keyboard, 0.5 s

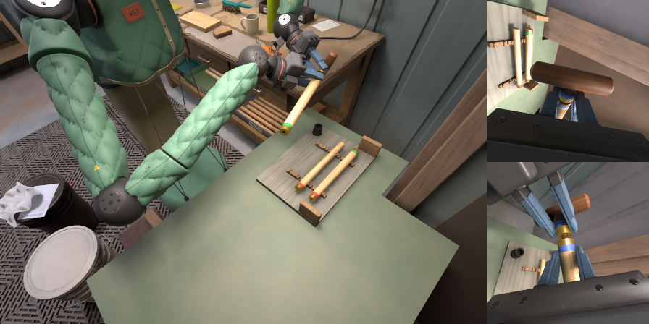R 179 459 643, 89 44 13, 46 -85 -26, 28. L 203 459 689, 44 30 -85, 29 -94 -18, 28. Camera 752, -7 80 60, 100 9 0

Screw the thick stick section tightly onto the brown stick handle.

R> d2 w4 i5 j9 x28 L> x28
